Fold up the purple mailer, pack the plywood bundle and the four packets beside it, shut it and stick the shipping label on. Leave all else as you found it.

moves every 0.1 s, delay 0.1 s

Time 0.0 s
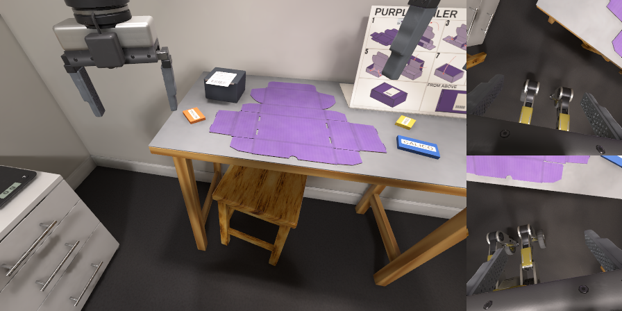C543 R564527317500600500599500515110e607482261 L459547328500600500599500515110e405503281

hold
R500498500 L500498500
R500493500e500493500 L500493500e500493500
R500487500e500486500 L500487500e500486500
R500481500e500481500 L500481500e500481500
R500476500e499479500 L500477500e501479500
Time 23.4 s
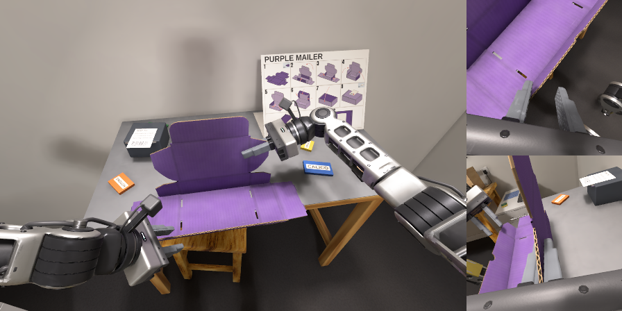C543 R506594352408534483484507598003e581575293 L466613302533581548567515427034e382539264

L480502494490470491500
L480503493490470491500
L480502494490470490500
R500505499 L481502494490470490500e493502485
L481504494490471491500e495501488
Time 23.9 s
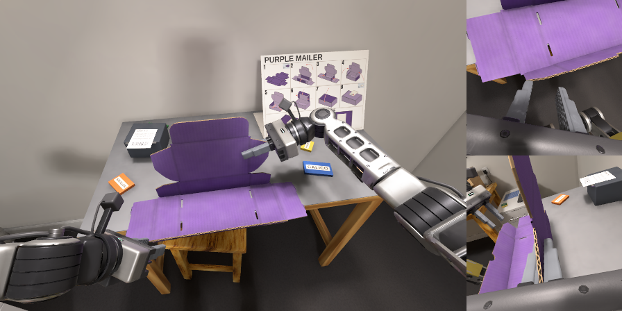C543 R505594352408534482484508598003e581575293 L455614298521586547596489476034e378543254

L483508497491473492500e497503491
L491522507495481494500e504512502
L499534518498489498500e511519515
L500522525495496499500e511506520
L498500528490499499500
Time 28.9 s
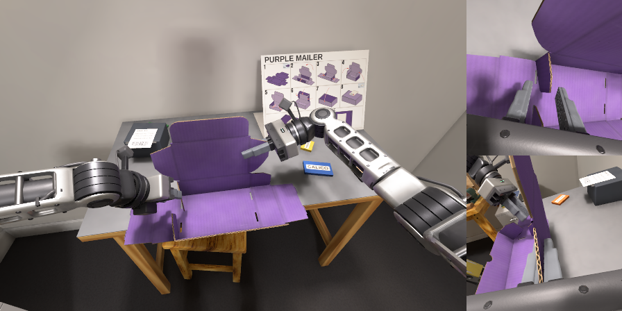C543 R506594352408534482484508598003e581575294 L460608328529582548594467499034e384545265

hold
hold
hold
hold
L500501500
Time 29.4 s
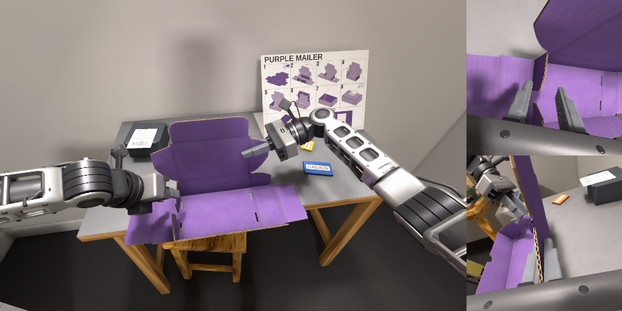C543 R505594352408534482484508598003e581575294 L460608328530582548594467499034e384545265

hold
hold
L500501499501500501500
R500505498500500500500 L503503493506495510500
R501505496501500500500 L506505487511489519500
R501506496502500500500 L509504486514486521500e529521527
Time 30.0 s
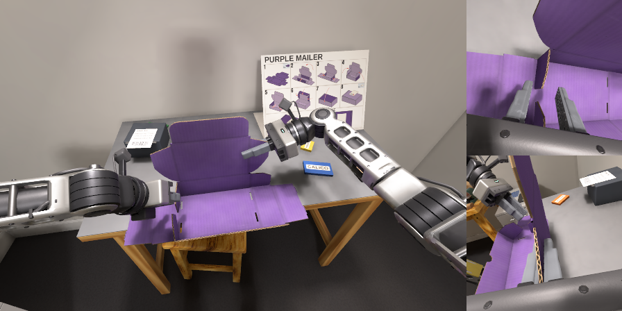C543 R505594351407534483484507599003e581576293 L461610325514581556598480504034e388549269

R500506496501500500500 L508505487514487520500
L506513490510491514500
L503524495505496507500
R500506498 L500529501
L499527506e506510499
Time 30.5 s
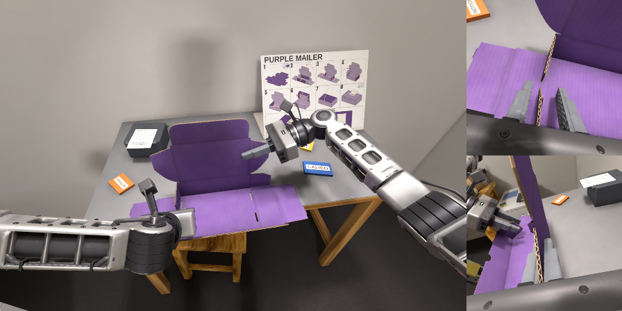C543 R506594351407534484485505599003e582576292 L464619321489572569599500516034e401561276

L498520513500500500500e505503502
L497512518
L496505521
L496504522
L497504515
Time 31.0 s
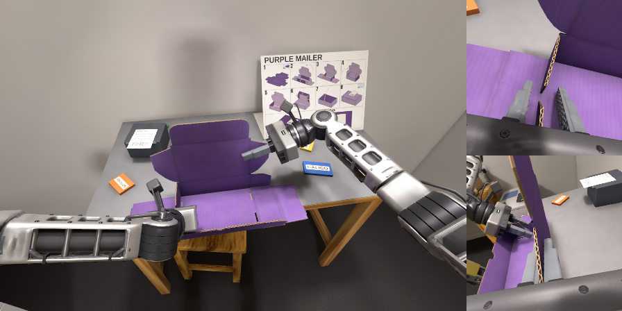C543 R505594351407534484485505599003e582576292 L462624331489572568599500516034e402561277

L499503505
hold
hold
L500502500501500500466
hold
hold
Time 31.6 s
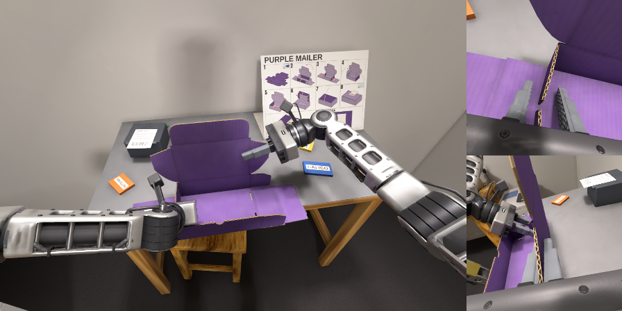C543 R506594351407534484485505599003e582576292 L462624332489572569599499516005e402561277

hold
hold
hold
R500506499499499500531
hold
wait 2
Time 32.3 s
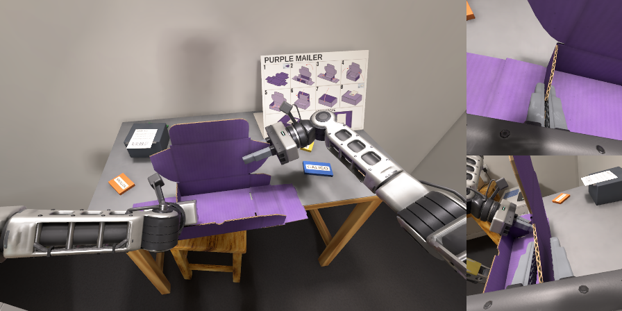C543 R505596350408534483484506598034e581577292 L462624332489572569599500516002e402561277

R512496502
R535488507
R546486510498502499500
R541490509494505498500
R529500508489509496500
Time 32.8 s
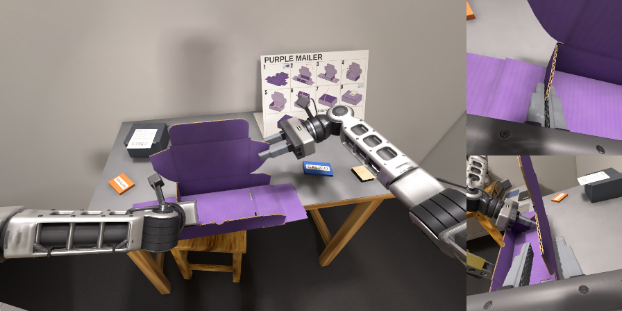C543 R520591353407534484486508599034e588573291 L462624332489572569599500516002e402561277

R516510507483513494500e513496495
R507518506479516493500
R503521506477518492500
R502523506476519491500
R502523505476519491500
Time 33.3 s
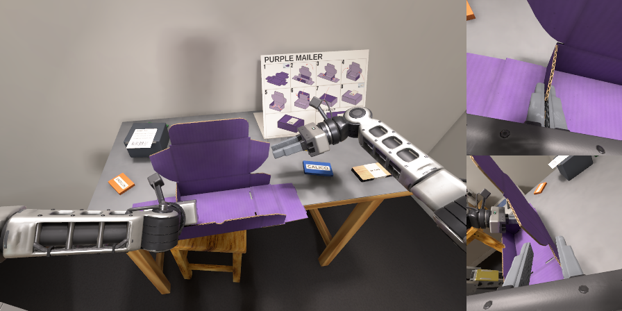C543 R527598356410543496517543589034e593572288 L462624332489572569599500516002e402560277

R502523505476519491500
R503523505476519491500
R503523505476518492500
R502522504476518492500
R493524502480516493500
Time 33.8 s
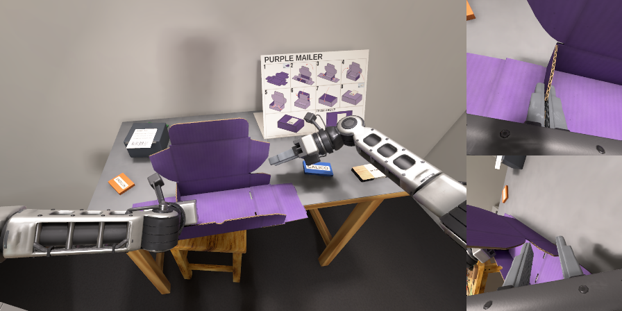C543 R528611359418557504551570550034e593572288 L462624332489572569599500516002e402561277

R479528499488510495500
R479524491497505496500e497506496
R495512480505503496500
R506502473511504493500
R504500471513505488500
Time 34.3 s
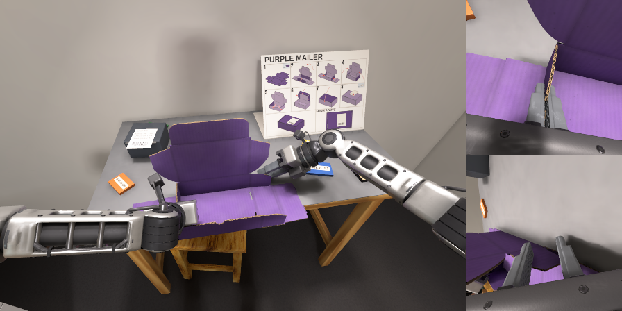C543 R523621354425565511565568534034e598573282 L462624332490572569599499515003e402560277

R496501471511506485500
R488501473509507483500
R482500478507508481500 L498503500499498501500
R478499486506510480500 L498503500
R475499494505511480500
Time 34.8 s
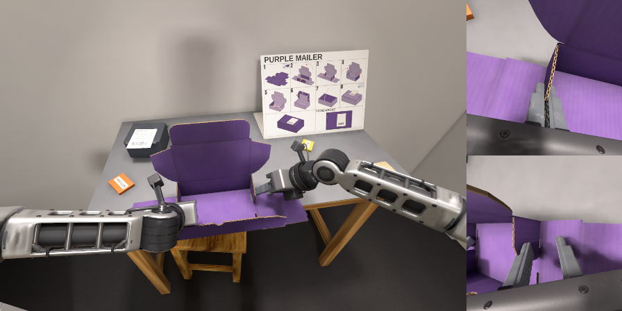C543 R518621340452581533586538534033e601572281 L462624332490572569599499515003e402560277

R473499501503510481500
R474499510502508485500
R476500518502505491500
R482500517501502495500
hold
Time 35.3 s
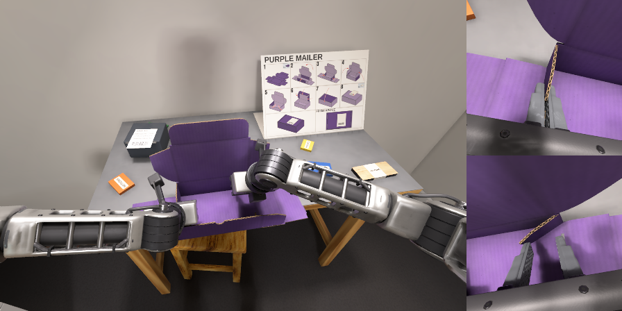C543 R504621344479588543597512522033e580578291 L462624332489572569599500516002e402560277

R506498496499499502500
R521494485499497507500
R530484479498495511500
R532472479497493514500
R533472475493494511500
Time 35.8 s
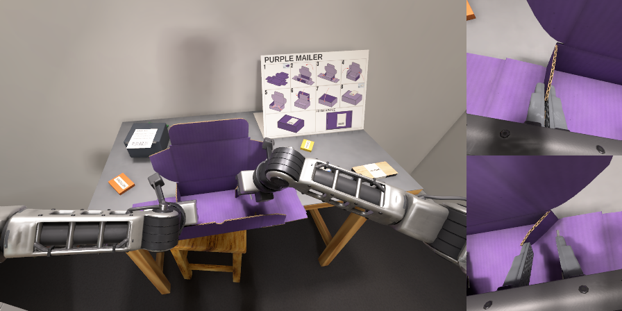C543 R512615338468586539594523527034e598573283 L462624332489572569599500516002e402561277

R537485466488497502500
R540499458485500495500
R542508455484502491500
R532521464486502491500
R512537482491501494500
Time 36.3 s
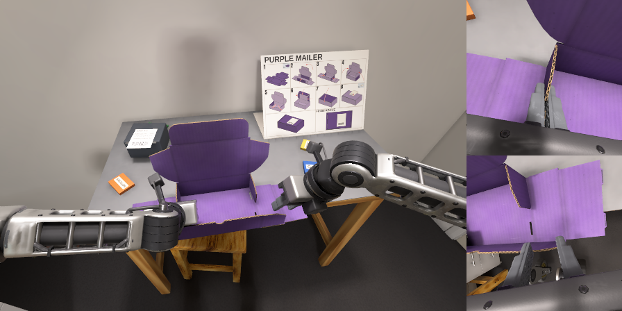C543 R533612318469593519594526522034e614562273 L462624332489572569599500516002e402561277

R498536502496501496500
R494518519e485512513
R491504528502501498500e484508517
R485500528503501497500
R478499521502500497500
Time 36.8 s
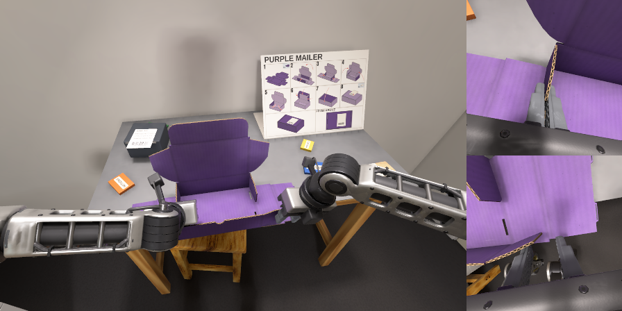C543 R532623324475596515596521520033e605569279 L462624332488572568599500517002e402561277

R473499514501500497500
R471499506498501497500
R470500497494501497500
R472500488492501496500
R477500478491500496500
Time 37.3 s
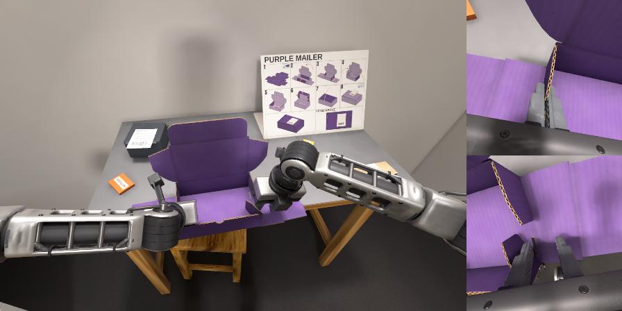C543 R517623327482598511597516518033e589575289 L462624332489572569599500516002e402560277

R485499479493500497500
R494500489
R503497503501500501500
R513493517505499503500
R520482522509499504500
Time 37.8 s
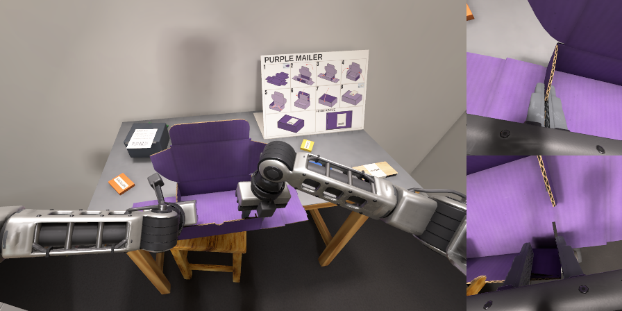C543 R513622323484599505597515517034e588575290 L462624332490572569599500515003e402560277

R522469518510500504500
R517471511507500503500
R508486505
R501497501501500500500
hold
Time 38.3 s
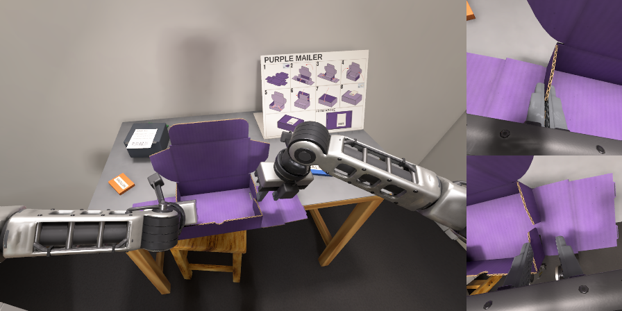C543 R521611329479596517597518519034e596570288 L462624332489572569599500516002e402560277

R500501500500500500500
hold
hold
hold
R508509488507505511500
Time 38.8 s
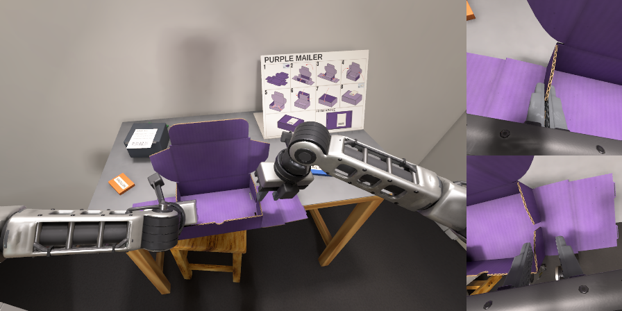C543 R521611329479596517597517519034e596570288 L462624332489572569599500516002e402560277

R516516476514510521500
R520519472516511524500
R517519476516511524500e543475443
R513521483514510522500e527481456
R509524489512507520500e511499461
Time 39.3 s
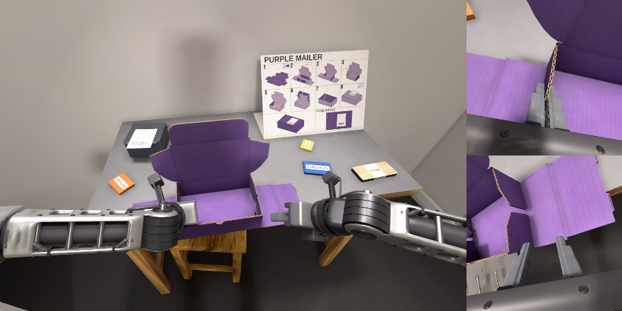C543 R530621317450572548585552510034e619563259 L462624332489572569599500516002e402560277

R507529494511506517500e499518459
R505538498508505513500e487532460
R504544505505504508500e478538470
R500533518503502504500e480528496
R497514528501501502500e489512519
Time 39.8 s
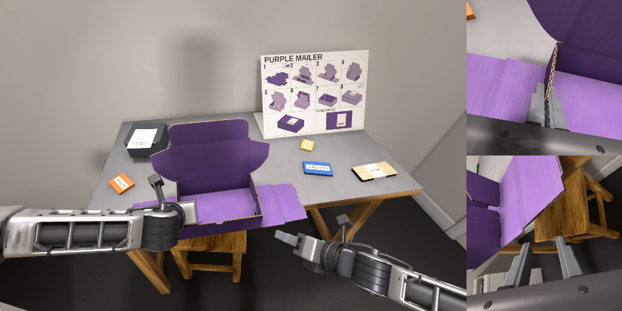C543 R532640319441553560573567512034e612577244 L462624332489572569599500516002e402560277

R500487523499501506500e503493520 L499503501
R505466511498500511500 L499503502
R500456508498500514500 L498503507
R491456512498500514500 L497503513
R483459517498500513500 L495503519e504495506
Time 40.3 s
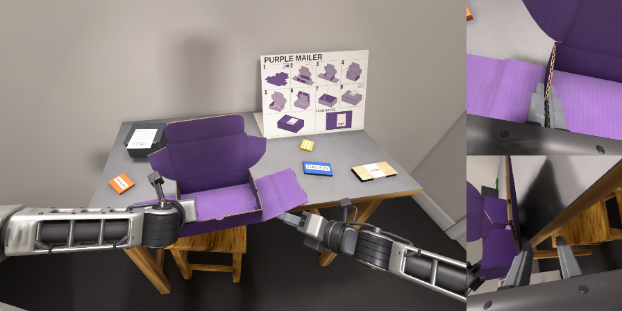C543 R531624328432543559559580509033e617569251 L462624335491572569599498516003e402560277

R479464520498500511500 L494503522e506494508
R474471517499500507500 L494503520
R471478514500500502500 L495503516
R472488512501499495500 L497503509
R477496512502499489500 L499503504
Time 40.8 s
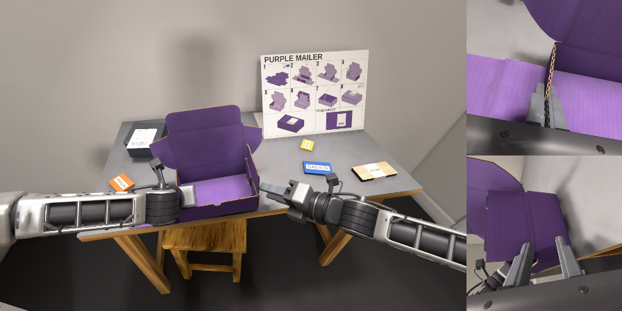C543 R518610337429539559554584508033e613569264 L460624344490572569599498516003e404558280

R482500513503500482500
R487504514504500475500
R491508516504500472500e479500534
R493510515504500471500
R495511514504500470500
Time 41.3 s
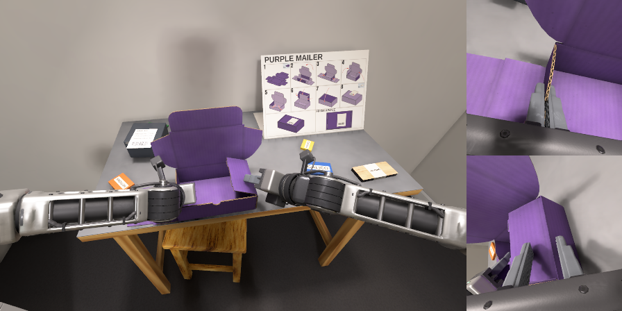C543 R511611345451560563584553514034e603570280 L460624345488572568599500517003e405558280

R496513513504500470500
R497515512504500471500
R499517511503500474500
R504519510502501480500
R509520510502501486500e487501507
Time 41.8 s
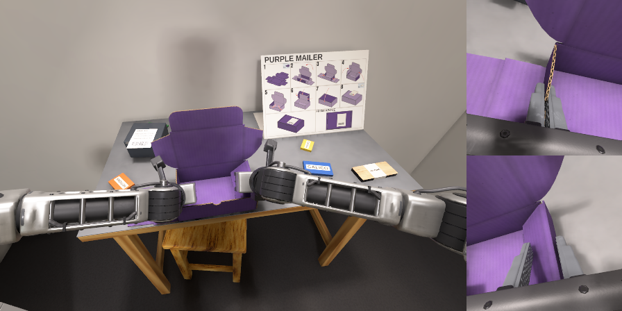C543 R510618350484572568598507516034e587574291 L460624345488572568599500517003e405558280

R508514507
R504506503500500498500
hold
hold
R502503501500501499466
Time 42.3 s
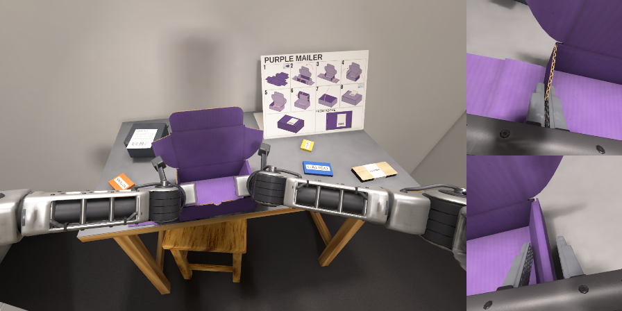C543 R511621352488572569599501517034e586574292 L460624345488572568599500517002e405558280

R502504501
R505503502
hold
R504502502
R504501502
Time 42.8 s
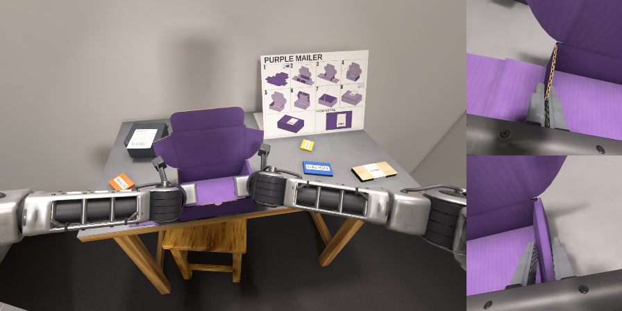C543 R511621352487572569599502517021e586574292 L460624345488572568599500517002e405558281

R504500502
R503500502
R503500502
R502499502
R502499501
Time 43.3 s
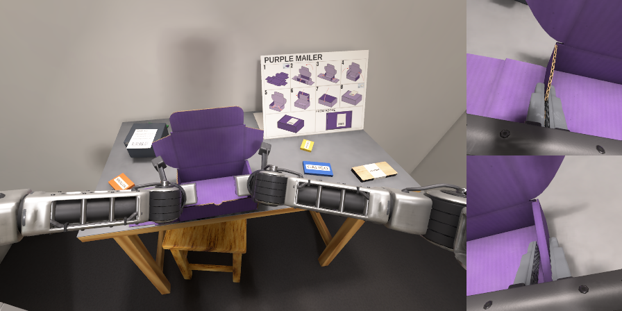C543 R511621352488572569599501517014e586573292 L460624345489572569599500517002e405558280

R501499501
hold
R499499501
hold
hold
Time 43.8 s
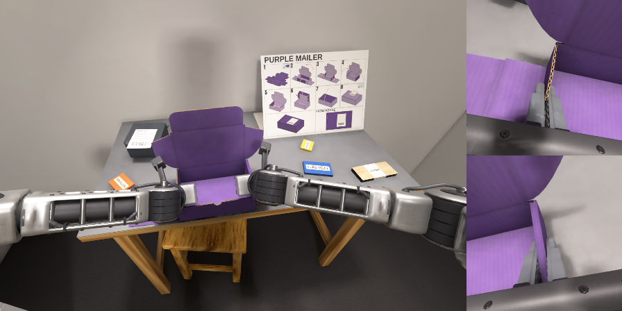C543 R512620352489572569599499517009e586573292 L460624345489572569599500517002e405558280

R499507501
R500514501
R501519501
R502526501
R505525501
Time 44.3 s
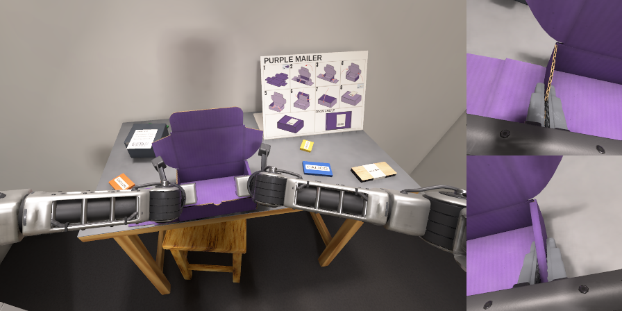C543 R511622353488570570599500517009e586575292 L460625346488572568599500517002e405558281

R508523501
hold
hold
R507519501498502499500
R508519501498502499510
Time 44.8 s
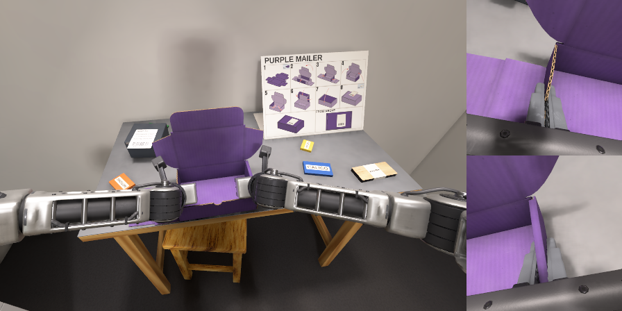C543 R512623353487571570598501517009e587575292 L460625345488572568599500517002e405558281

R508519501498502499504
R508517501
hold
hold
R504515502
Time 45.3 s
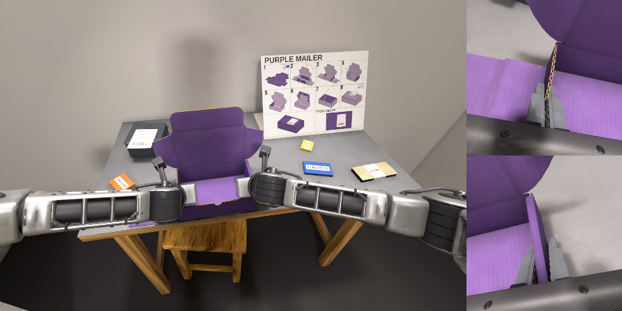C543 R512624352489573567599501516014e586575292 L460624345488572568599500517002e405558281

R501514501
R499507501
R499499501
R499498501
hold
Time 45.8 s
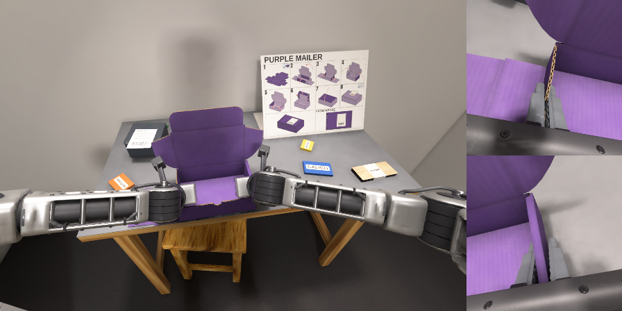C543 R512623352489573567599500516013e585575291 L460624345488572568599500517002e405558280

hold
R500500500501500500487 L501503500500501500531
hold
R500501501
hold
